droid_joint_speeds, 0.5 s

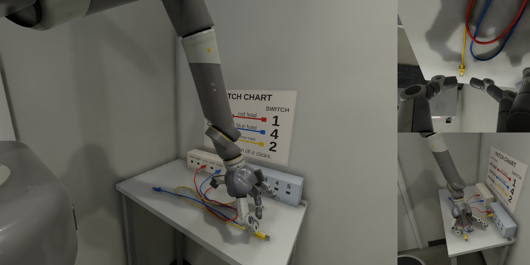R joints -12 53 -9 107 -56 28 35, 592 -81 46, 11 -41 -90, 98 18 4, 24, tips 0 -25 158, 30 125 157, 0 23 160, -30 124 157. Torso joints 912. Camera 126 -241 421, 75 62 -23, 64 -77 1

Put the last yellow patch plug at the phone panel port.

[0.01, 0.05, 0.00, -0.02, 0.01, -0.03, 0.03, 0.84, 0.000, 0.000, 0.000, 0.000, 0.000, 0.000, 0.000, 0.000, 0.000, 0.000, 0.000, 0.000, 0.000]
